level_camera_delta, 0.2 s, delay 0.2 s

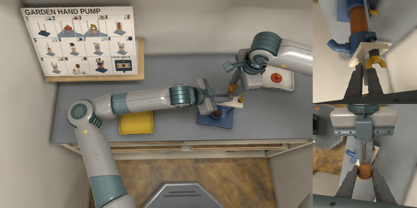R 287 800 362, -1 100 0, -9 0 100, 36. L 287 885 362, 81 54 21, -25 0 97, 11. Base. Camera 1916, 0 94 35, 100 0 0

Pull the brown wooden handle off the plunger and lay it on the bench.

R500500500500500500488 L500499500500500500524 B500500500
